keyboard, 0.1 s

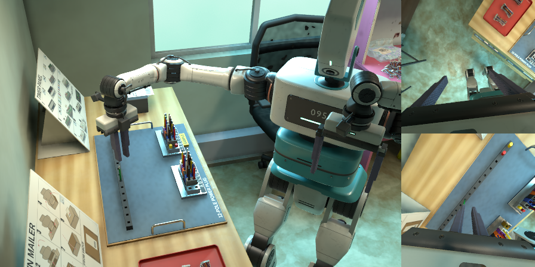R -243 896 1128, 2 100 0, 69 -1 72, 21. L 371 721 830, 0 100 0, -86 0 51, 128. Base. Camera 1035, 1 58 81, 100 -2 0

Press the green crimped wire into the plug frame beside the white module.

R> a3 f7
